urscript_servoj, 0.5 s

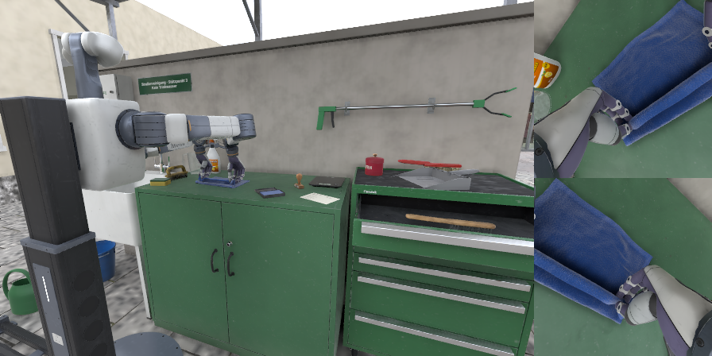R joints 90 30 -103 73 -95 71 -125, 630 -169 34, -43 7 -90, 89 -15 -43, 2, tips 15 41 122, 21 59 125, 4 57 124, -13 56 122, -29 59 110. L joints 69 4 -57 52 48 -90 28, 658 32 34, -43 7 -90, -89 15 44, 1, tips 17 -39 124, 24 -56 127, 4 -55 125, -13 -56 122, -29 -57 110. Torso joints 724. Base. Camera -532 -837 340, 91 36 -22, 36 -93 -2
servoj([1.5770, 0.5280, -1.8004, 1.2802, -1.6633, 1.2343, -2.1896]) # right
rq_move(249) # right
set_thumb([0.015, 0.041, 0.122]) # right
set_index([0.021, 0.059, 0.125]) # right
set_middle([0.004, 0.057, 0.124]) # right
set_ring([-0.013, 0.056, 0.122]) # right
set_little([-0.029, 0.059, 0.110]) # right
servoj([1.2070, 0.0684, -0.9874, 0.9000, 0.8412, -1.5689, 0.4948]) # left
rq_move(252) # left
set_thumb([0.017, -0.039, 0.124]) # left
set_index([0.024, -0.056, 0.127]) # left
set_middle([0.004, -0.055, 0.125]) # left
set_ring([-0.013, -0.056, 0.122]) # left
set_little([-0.029, -0.057, 0.110]) # left
set_torso([0.724])
set_base([0.000, 0.000, 0.0000])

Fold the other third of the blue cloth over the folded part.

servoj([1.5776, 0.5290, -1.8010, 1.2827, -1.6647, 1.2343, -2.1875]) # right
rq_move(162) # right
set_thumb([0.015, 0.022, 0.124]) # right
set_index([0.021, 0.072, 0.125]) # right
set_middle([0.004, 0.072, 0.125]) # right
set_ring([-0.012, 0.072, 0.122]) # right
set_little([-0.027, 0.074, 0.109]) # right
servoj([1.2071, 0.0688, -0.9872, 0.9028, 0.8400, -1.5692, 0.4970]) # left
rq_move(163) # left
set_thumb([0.015, -0.022, 0.124]) # left
set_index([0.021, -0.072, 0.125]) # left
set_middle([0.004, -0.072, 0.125]) # left
set_ring([-0.012, -0.072, 0.121]) # left
set_little([-0.028, -0.074, 0.109]) # left
